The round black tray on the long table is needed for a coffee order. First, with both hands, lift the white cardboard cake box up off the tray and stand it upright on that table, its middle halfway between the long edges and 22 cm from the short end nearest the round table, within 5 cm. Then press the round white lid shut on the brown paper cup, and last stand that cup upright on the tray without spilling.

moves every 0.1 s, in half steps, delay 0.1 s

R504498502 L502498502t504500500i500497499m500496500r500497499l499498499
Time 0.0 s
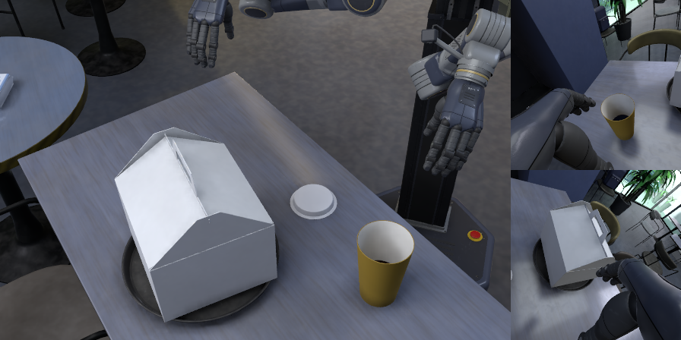C543 R470667531500600500463500407096t515488623i521606624m504606625r487607622l472604602e492674602 L571684460465594496518511598096t515512623i521394624m504394625r487393622l472396602e592697538

Lt516493501i501494498m500487497r498487495l498495497
L504500500t515483502m500487496l498495497
R502498500 L504500500t511471503i501495497m500487495r498488494l498495497
Lt507470501i501495498m500489496r499490495
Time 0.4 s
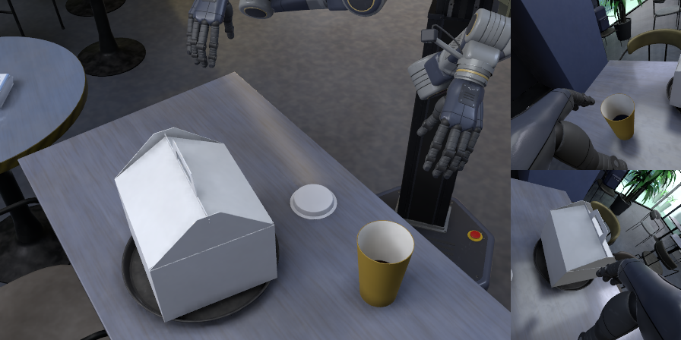C543 R470666531500600500463500407096t515488623i521606624m504606625r487607622l472604602e492674602 L571684460465594496518511598095t531495626i522390623m504379621r485380616l470390599e592697537

Lt506469497i501495498m500492497
Lt506470494i501495498m500494498
Lt505473492i500495497m500495498
Lt504477491i500495497m500495498
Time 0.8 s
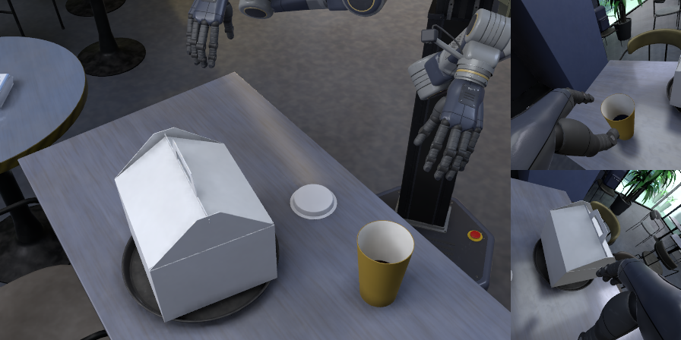C543 R470667531500600500463500407096t515488623i521606624m504606625r487607622l472604602e492674602 L571684460465594496518511598064t538456621i523385620m504369618r485372613l469390599e592697538

Lt502484492i500495497m500496498
Lt501489494m500496499
Lt506494494i501495497
Lt516497492i501495497
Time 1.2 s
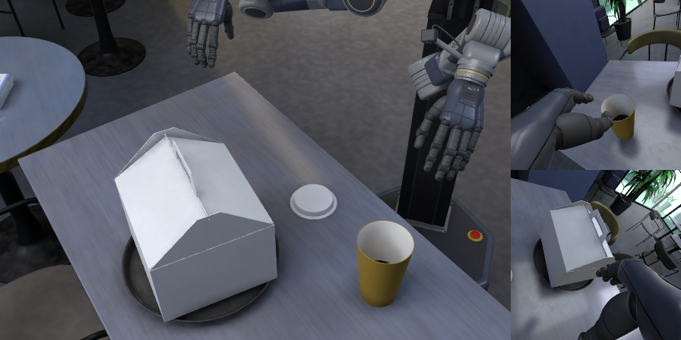C543 R470666531500600500463500407096t515488623i521606624m504606625r487607622l472604602e492674602 L571684460465594496518511598050t543439612i523384620m504364616r485372613l469389597e592697538

Lt518500493
Lt518500492i500495497
Lt517498491i500495497
L506498502t516497489i500495497
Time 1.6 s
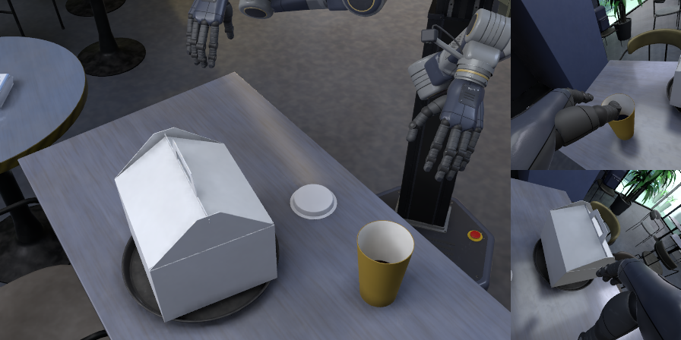C543 R470666531500600500463500407096t515488623i521606624m504606625r487607622l472604602e492674602 L571684460465594496518511598050t567438601i523383619m504364616r485372613l469389597e592697538

Lt515497488i500495497
Lt514496486i500495497
Lt511494485i500495497
Lt506495488i501495497
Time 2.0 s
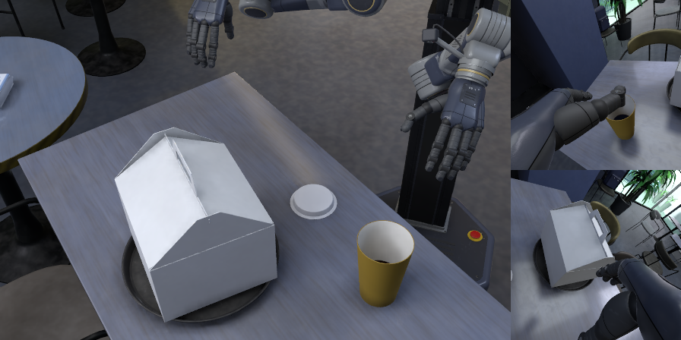C543 R470666531500600500463500407096t515488623i521606624m504606625r487607622l472604602e492674602 L572683460465594496518511598046t586432584i523379617m504364616r485372613l469389597e592697538

Rt514506501i501507497m500511498r499511496l498505497 Lt503497493i501495497
Rt516510502i501506498m500513497r498513495 Lt501498496
Rt514525503i501505498m500513496r498513495l498505497
Rt509529502i501505498m500513495r499511494l498504497 Lt500499498i500499499
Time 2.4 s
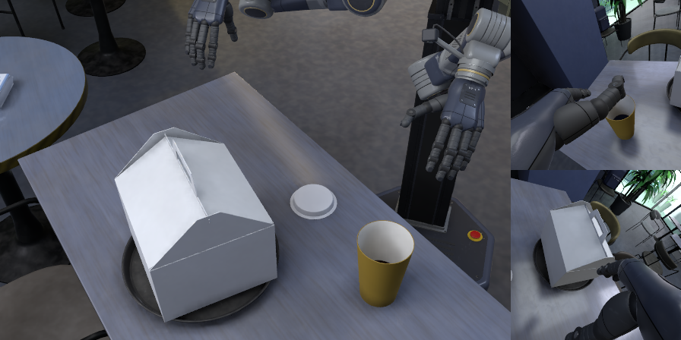C543 R470667531500600500463500407096t530500626i522611622m504619622r486620617l470609599e492674602 L572683460465594496518511598044t588428576i524374614m504364616r485372613l469389597e592697538

Rt507533498i501506497m500510496 Lt500499498
Rt507531495i501505497m500508497 Li500498499
Rt506528493i500505497m500506498 Lt500499499i500496497
Rt504523492i500505497m500505498r500501500l500501499 Li500497498
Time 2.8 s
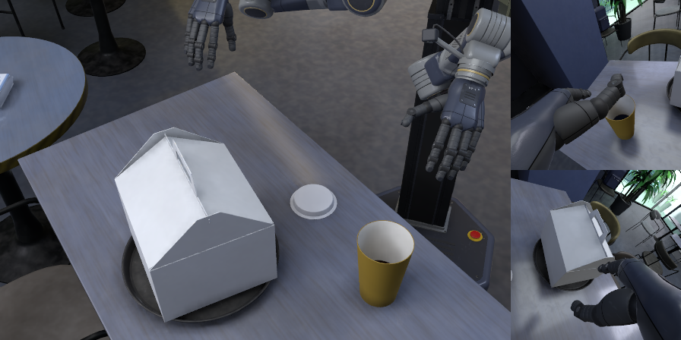C543 R470667531500600500463500407067t539541622i523614621m504631618r485627612l469611598e492674602 L572683460465594496518511598044t588427574i524374613m504364616r485372613l469389597e592697538

Rt502515494m500505498 Li500500499
Rt501509495i501505497 Li500501501
Rt501506496i501505497
Rt506505495
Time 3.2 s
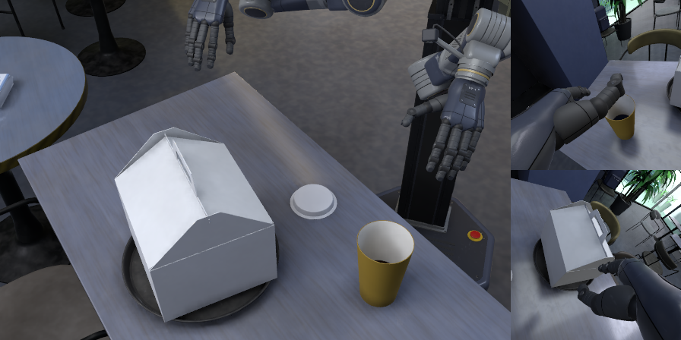C543 R470666531500600500463500407054t542557615i523616620m504636616r485628613l470611598e492674602 L572683460465594496518511598043t588426574i524373613m504364616r485372613l469389597e592697538

Rt517504492i500505497
Rt518502493i500505497
Rt518501492i500505497
R506498502t518501490i500505497
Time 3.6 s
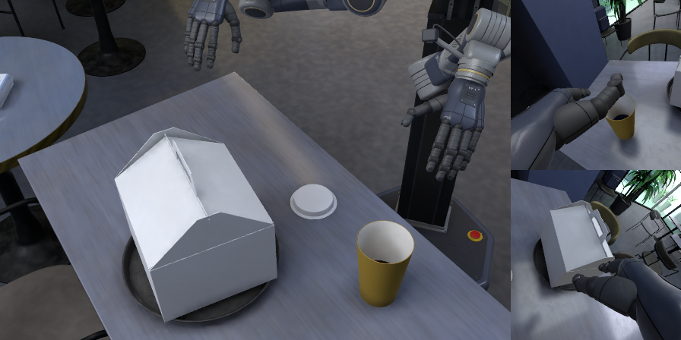C543 R470666531500600500463500407051t562561606i523617619m504636616r485628613l469611597e492674602 L572683460465594496518511598043t588426574i524374613m504364616r485372613l469389597e592697538

R506496502t517502488i500505497
Rt515504487i501505497
Rt512506485i501505497
Rt509508485i501505497
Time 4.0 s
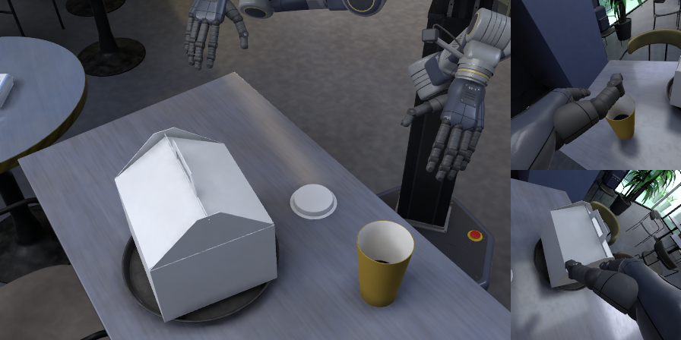C543 R471666531500600500463500407048t583566589i523621617m504636616r485628613l469611597e492674603 L572683460465594496518511598043t588426574i524374613m504364616r485372613l469389597e592697538

Rt505508485i500505497
R498504496498504498500t501506491 L486504501502500502500
R489512485497510492500 L462514500504502506500
R478518475495518486500i500502499 L440522498507502510500
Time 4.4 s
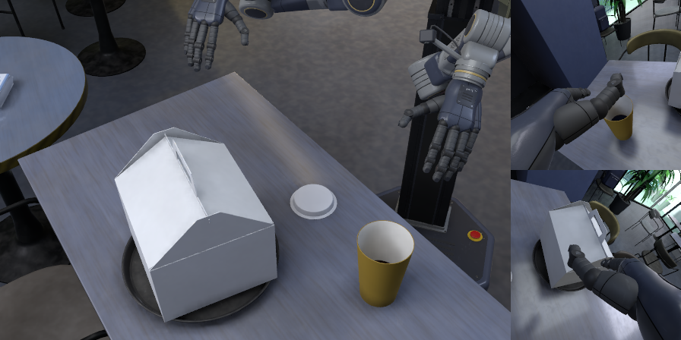C543 R469668529503600499460500408042t588574575i523625614m504636616r485628613l469611597e492675602 L567685460463593497519510598043t588426574i524374613m504364616r485372613l469389597e593697538

R472522468491524481500 L426528495511502513500
R472524470491526479500 L424528493513504515500
R474522472491528477500t501499500 L430524494513504515500
R475520476489528477500 L436520492511504515500e492488500
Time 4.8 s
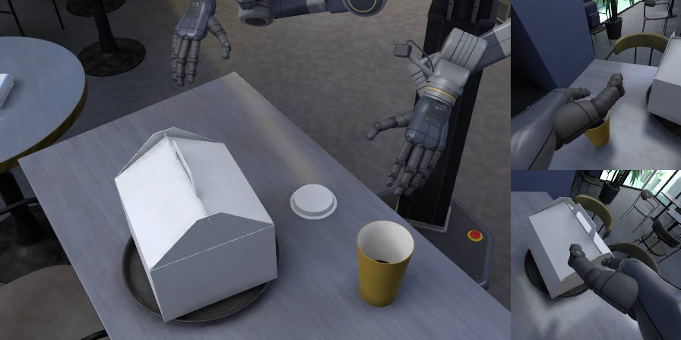C543 R463673522519598491443503418043t588574575i524627613m504636616r485628613l469611597e491678597 L550691459454589507521502598043t588426574i524374613m504364616r485372613l469389597e592697539

R475518478489528479500 L442518490511504517500e490486497
R475516480491528479500t501499499 L446516491513502517500
R477516481491528479500 L449516489513502515500
R479514481491528479500e500508492 L453514487511504515500
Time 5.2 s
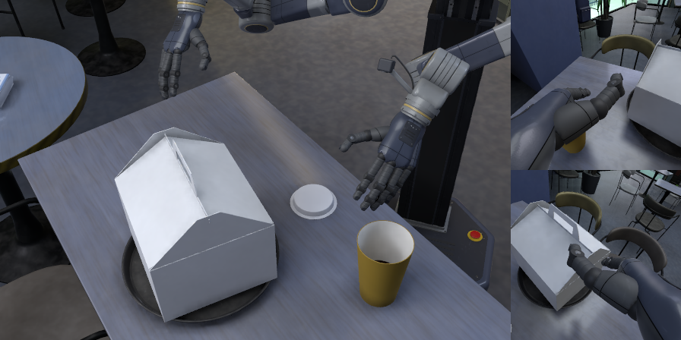C543 R457677517532592478427509432044t589573574i524627613m504636616r485628613l469611597e491681594 L537695457445582517523495597043t588426574i524374613m504364616r485372613l469389597e590694537

R479514483491528477500t500501499 L457514487511504517500
R479514485489526477500 L459512487513502517500
R479514485489526479500 L459510487513502515500
R481512487491528479500 L461510488511504515500
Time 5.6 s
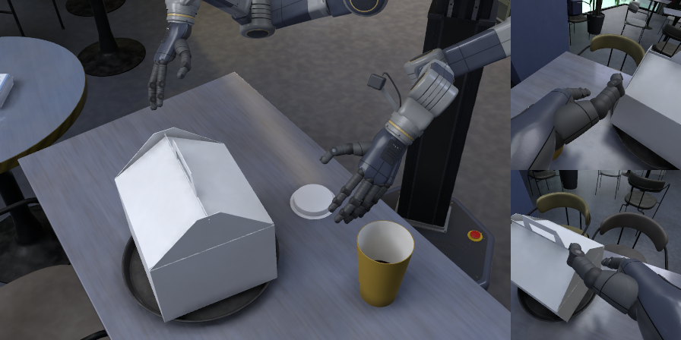C543 R452680512541584464417518447043t589574573i524627613m504636616r485628613l469611597e491683591 L526698454437573527527489596043t588426574i524374613m504364616r485372613l469389597e588691533

R481512487491528477500t500499500 L463510486511504515500
R483512487491528477500t500499501 L465508486511502515500
R483512487491528479500 L467508488513502515500
R483512487491528479500 L467506486513502515500
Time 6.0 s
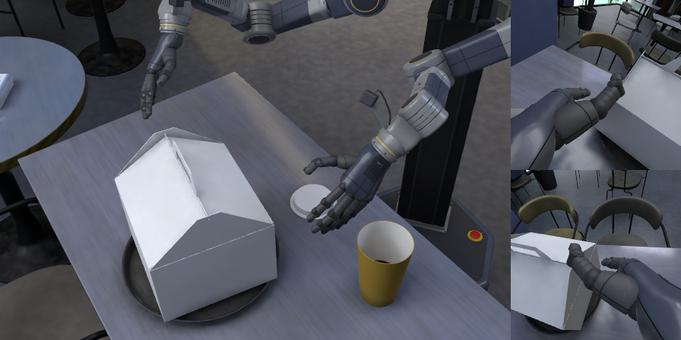C543 R448683508546573450412531464044t589573574i524627613m504636616r485628613l469611597e491686589 L517700451430563535531483593043t588426574i524374613m504364616r485372613l469389597e587689528

R483510487489528479500t500500501e502508494 L467504486511502515500
R485510487489528477500 L471506486511504515500
R485512487491528477500 L471506486511504515500
R485510485491526477500 L471504484513502515500
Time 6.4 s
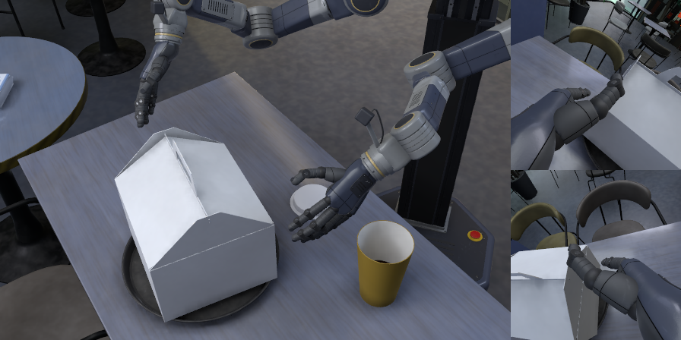C543 R444686504545561435412544481044t589573575i524627613m504636616r485628613l469611597e492688587 L509701448425551542536478591043t588426574i524374613m504364616r485372613l469389597e586686521

R485510487491528479500t501500499 L473502484513502515500
R485508487491528479500 L475500484511502513500
R487508485491528477500 L475500486511502513500
R487508485491528477500 L477500485511504515500
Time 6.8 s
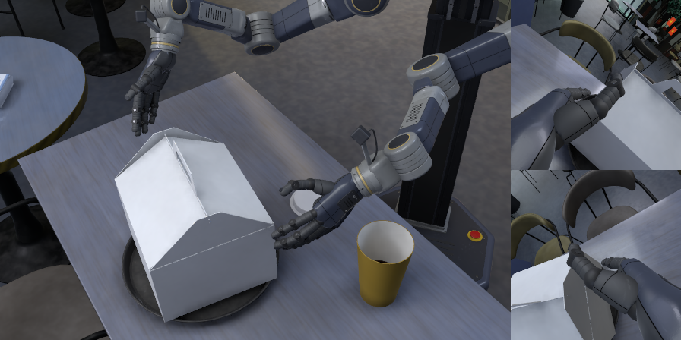C543 R439688501539549422419558496044t590573574i524627613m504636616r485628613l469611597e492691584 L502701445422539549541473587043t588426574i524374613m504364616r485372613l469389597e586683514

R487508485489528479500 L477500485511504515500
R487506483491526479500 L479496485511502513500
R487506483491526477500e497502488 L479494483511502511500
R489504483491524479500e499502490 L483494485509502511500
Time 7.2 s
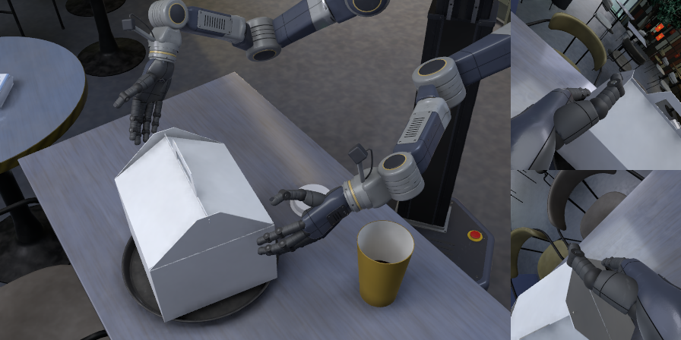C543 R435689496529537412430571507044t590573574i524627613m504636616r485628613l469611597e493693581 L496701441420526554546470583043t588426574i524374613m504364616r485372613l469389597e587680505

R491504483493522484500 L487492487505500508500
R493502484495518488500t500500501 L491488489
R493500486497512492500 L493488492
R497498490498506496500t500499501 L496490494500500500500
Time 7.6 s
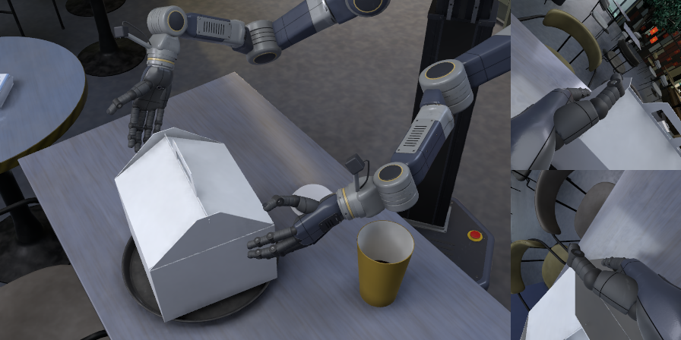C543 R432690492520531407440579513044t590573575i524627613m504636616r485628613l469611597e492693578 L493699438419522555548469582043t588426574i524374613m504364616r485372613l469389597e588677499

R500498496498502498500
hold
hold
hold
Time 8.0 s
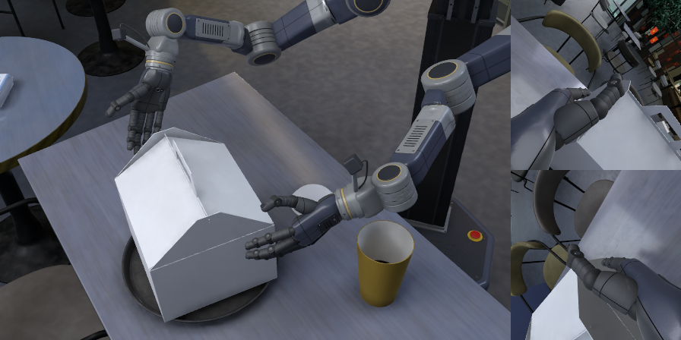C543 R432690491520530407441579513045t590572575i524627613m504636616r485628613l469611597e492693578 L493698438419522555548469582043t588426574i524374613m504364616r485372613l469389597e589677498

Rt500501500
R504496496 L502498504
R509496485 L497498514
R514496473t501500499 L495498522
R518496467 L494496526
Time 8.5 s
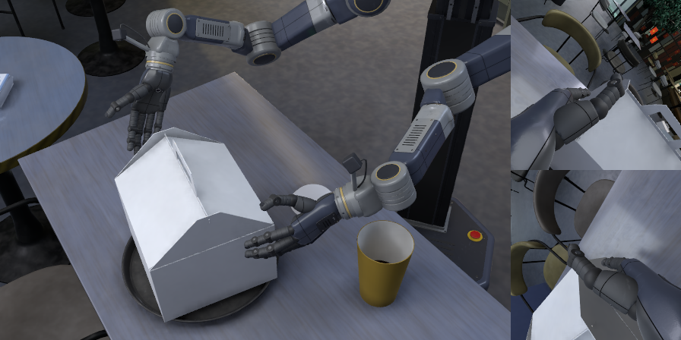C543 R433690489520530407441579513044t590573575i524627613m504636616r485628613l469611597e492693576 L492698439419522555548469582043t588426574i524374613m504364616r485372613l469389597e588677500

R518496467 L492496526
R518496467 L492496526
R516496469t500499500 L494498526
R514498475t500499501 L495498524e493496518
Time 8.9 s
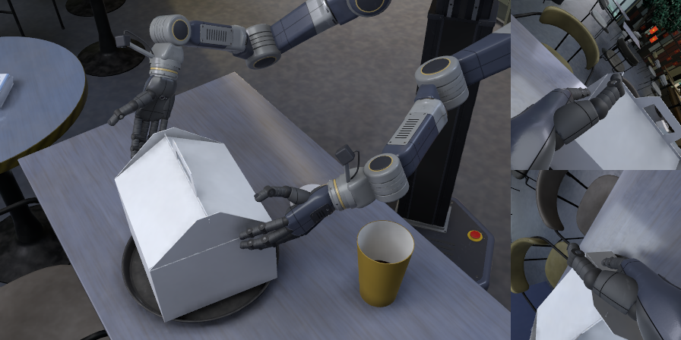C543 R436689481520530407441579513044t591573574i524627613m504636616r485628613l469611597e492693572 L490698445419522555547469582043t588426574i524374613m504364616r485372613l469389597e586678506

R515498479 L493498524
R519498479498498498500t499500501e497496492 L490496529500504502500t500501500i500499499
R523496477498494498500t499500501i500499501 L485496541502508502500i501498499r501501500
R528496470496492496500i499496503m500497502r499497501 L479494553504512502500i502498498m501502500r501504502l499500500
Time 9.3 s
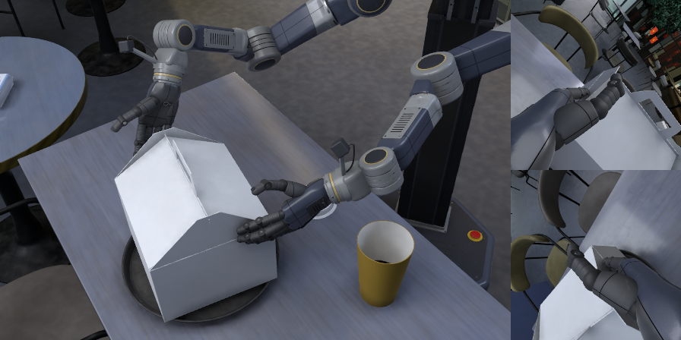C543 R438689477520530407441579513048t590572575i524630611m504639614r486630611l469611597e491692571 L489698448419522554547470583046t588427574i523370610m503362615r484369611l469389597e585678509

R532496466494490494500t499500501m499492505r498495503 L472490558504514502500t499500501i503499500r502506504l496501501
R532490468492490494500m498488508r496490507 L475482553i504504503m503507504r503512508l496502502
R530478472m496488508r495487509l497499501 L477472547504516506500t499499500m505512508r504512508
R532458476490492493500i497490508l496499501 L477454543i503505504m507511507
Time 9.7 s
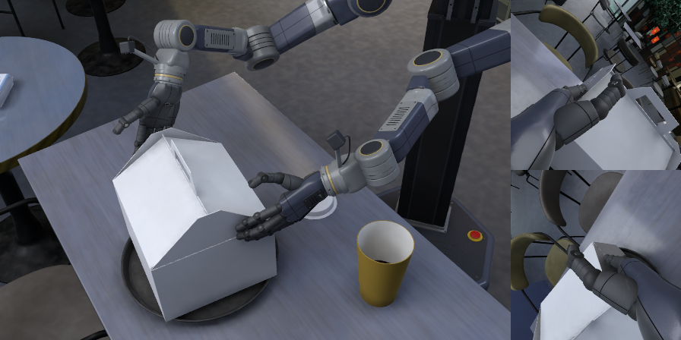C543 R439689475521532408439578514053t589572576i526635607m506644610r487636606l469613596e490691570 L488696451418523553545469584051t588427575i523365607m502358611r482366607l464386595e584678513

R531442478488492493500t500501499l496499501 L479442545m508510507
R534438476l496499501 L481440547t500499499m509508506l499503502
R532446476t500501499l496499501 L479448545m508507505l498503502
R530466476t501500499 L477468545m505507506
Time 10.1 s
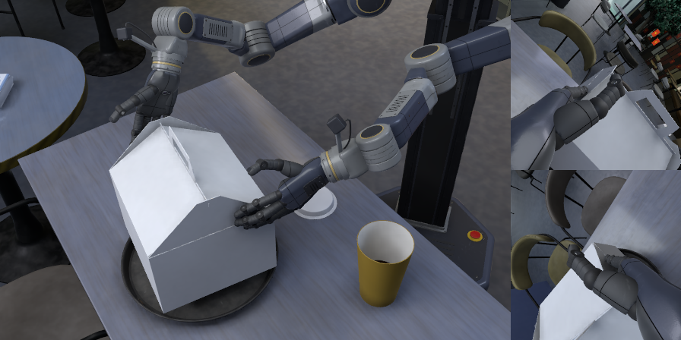C543 R439678476520532407439578514052t589573576i524635606m504644610r485635607l465613596e487685569 L488686451418523552544469584048t587426574i523367608m507360613r482367608l464387595e583674514

R530484474l499498502e499496490 L477488543t501500499m500507506
Rl501497503 Lm496509507
Rl503497503 L479492545m493512508
Lt501501500m492513508
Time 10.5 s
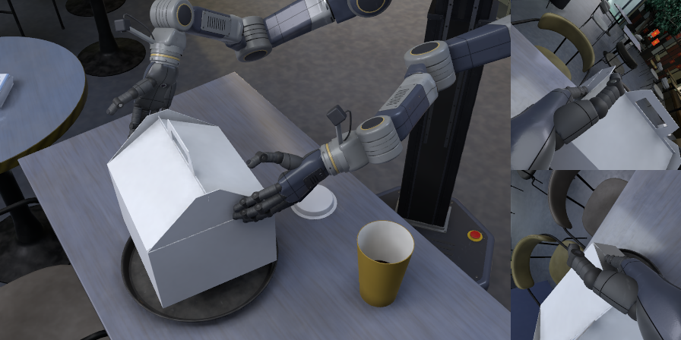C543 R439677475520532408439578514052t590573575i524635607m504644610r485635607l464612596e487684569 L487684450418523552544469584048t588426573i523367608m506359613r483368609l462388596e582674514

Lm493513508
Rm498488509 Lt500501501m497513508l501501501
Lm502512508l500501501
R529490478 Lm507512508l499502502
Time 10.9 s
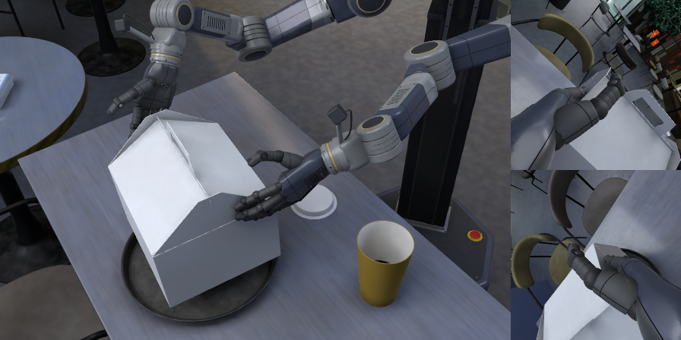C543 R439677475521532408439578514051t590573575i524634607m504644610r485635607l466612597e487684569 L488684451418523552544469584048t588427573i522367608m499360614r483369609l461389597e582674514

R525488490 L474492559t500500501m509512508l499503502
R520486507 L469490576m509512508l499503502
R512484529t500499500 L464488596m509513508l498503502
R507482545 L461486610m509513508
